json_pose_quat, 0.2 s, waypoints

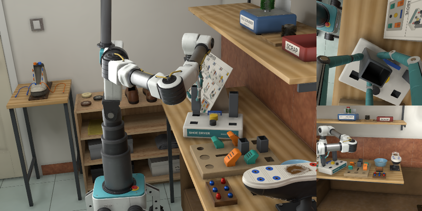R 432 -139 164, 6 16 -99, 97 -25 2, 35, tips 0 -20 198, 22 14 199, -22 14 199. Base. Camera 203 -1986 888, 2 92 -38, 100 -5 -5
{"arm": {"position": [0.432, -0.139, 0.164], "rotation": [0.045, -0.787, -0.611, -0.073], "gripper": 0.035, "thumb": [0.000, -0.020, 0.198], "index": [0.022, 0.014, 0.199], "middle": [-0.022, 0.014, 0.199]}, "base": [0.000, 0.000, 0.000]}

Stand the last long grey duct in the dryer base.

{"arm": {"position": [0.430, -0.139, 0.159], "rotation": [0.034, -0.787, -0.612, -0.065], "gripper": 0.020, "thumb": [0.000, -0.011, 0.196], "index": [-0.003, 0.006, 0.191], "middle": [0.003, 0.006, 0.191]}}
